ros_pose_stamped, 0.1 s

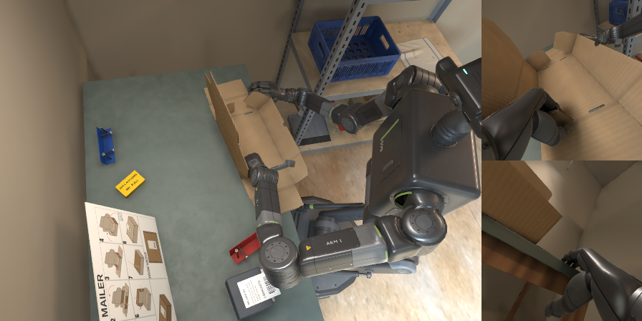R 476 -394 762, 83 33 -45, 46 6 89, 91, tips 15 -5 124, 21 101 125, 4 100 125, -12 101 121, -28 100 105. L 397 -30 817, -15 -13 -98, -61 79 -1, 0, tips 13 -31 123, 20 -44 123, 4 -45 124, -12 -47 120, -27 -48 109. Base. Camera 429 549 1960, 3 -47 -88, -97 -23 9
right_pose: {position: {x: 0.4764, y: -0.3943, z: 0.7622}, orientation: {x: 0.518, y: 0.677, z: 0.448, w: 0.269}}
right_gripper: {position: 0.0912}
right_thumb: {thumb_x: 0.0151, thumb_y: -0.0054, thumb_z: 0.1242}
right_index: {index_x: 0.0212, index_y: 0.1013, index_z: 0.1247}
right_middle: {middle_x: 0.0043, middle_y: 0.1004, middle_z: 0.1248}
right_ring: {ring_x: -0.0122, ring_y: 0.1010, ring_z: 0.1213}
right_little: {little_x: -0.0283, little_y: 0.0997, little_z: 0.1049}
left_pose: {position: {x: 0.3969, y: -0.0300, z: 0.8169}, orientation: {x: 0.323, y: -0.941, z: 0.036, w: 0.092}}
left_gripper: {position: 0.0000}
left_thumb: {thumb_x: 0.0132, thumb_y: -0.0310, thumb_z: 0.1232}
left_index: {index_x: 0.0201, index_y: -0.0437, index_z: 0.1233}
left_middle: {middle_x: 0.0040, middle_y: -0.0449, middle_z: 0.1239}
left_ring: {ring_x: -0.0123, ring_y: -0.0471, ring_z: 0.1203}
left_little: {little_x: -0.0273, little_y: -0.0484, little_z: 0.1094}
base: {forward: 0.0000, left: 0.0000, turn_left: 0.000}

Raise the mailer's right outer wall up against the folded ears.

right_pose: {position: {x: 0.4802, y: -0.3923, z: 0.7822}, orientation: {x: 0.522, y: 0.704, z: 0.415, w: 0.246}}
right_gripper: {position: 0.0875}
right_thumb: {thumb_x: 0.0152, thumb_y: -0.0061, thumb_z: 0.1241}
right_index: {index_x: 0.0212, index_y: 0.0940, index_z: 0.1263}
right_middle: {middle_x: 0.0043, middle_y: 0.1004, middle_z: 0.1258}
right_ring: {ring_x: -0.0132, ring_y: 0.0983, ring_z: 0.1214}
right_little: {little_x: -0.0279, little_y: 0.0993, little_z: 0.1050}
left_pose: {position: {x: 0.3929, y: -0.0283, z: 0.8049}, orientation: {x: 0.323, y: -0.941, z: 0.033, w: 0.098}}
left_thumb: {thumb_x: 0.0159, thumb_y: -0.0421, thumb_z: 0.1206}
left_index: {index_x: 0.0197, index_y: -0.0388, index_z: 0.1214}
left_middle: {middle_x: 0.0044, middle_y: -0.0434, middle_z: 0.1227}
left_ring: {ring_x: -0.0124, ring_y: -0.0479, ring_z: 0.1208}
left_little: {little_x: -0.0275, little_y: -0.0481, little_z: 0.1093}
